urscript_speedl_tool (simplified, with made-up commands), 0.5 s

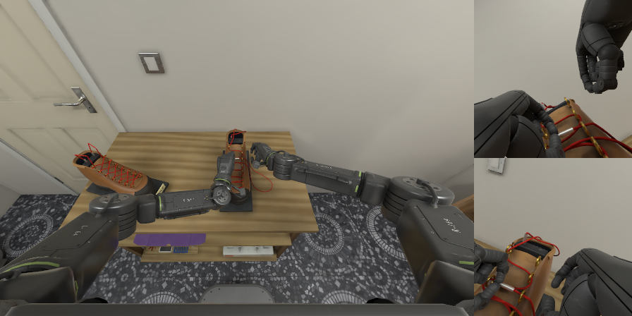R 58 550 468, -45 85 28, 1 -31 95, 6, tips 15 26 91, 15 53 92, 5 36 62, -8 33 55, -18 33 50. L -15 568 471, 22 56 80, 2 81 -58, 0, tips 14 -32 91, 16 -44 92, 6 -37 56, -9 -35 50, -18 -34 46. Base. Head 0 50. Camera 718, 0 77 64, 100 0 0

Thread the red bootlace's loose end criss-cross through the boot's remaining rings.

right: speedl(in_tool([-0.004, -0.004, -0.067, 0.06, 0.07, 0.06]), a=5)
right: rq_move(237)
right: set_thumb([0.000, 0.000, 0.000])
right: set_index([0.000, 0.000, 0.000])
right: set_middle([0.000, 0.000, 0.000])
right: set_ring([0.000, 0.000, 0.000])
right: set_little([0.000, 0.000, 0.000])
left: speedl(in_tool([-0.018, -0.008, -0.030, 0.00, -0.30, 0.03]), a=5)
left: rq_move(255)
left: set_thumb([0.000, 0.000, 0.000])
left: set_index([0.000, 0.000, 0.000])
left: set_middle([0.000, 0.000, 0.000])
left: set_ring([0.000, 0.000, 0.000])
left: set_little([0.000, 0.000, 0.000])
set_base([0.000, 0.000, 0.000])
set_head([0.00, 0.00])
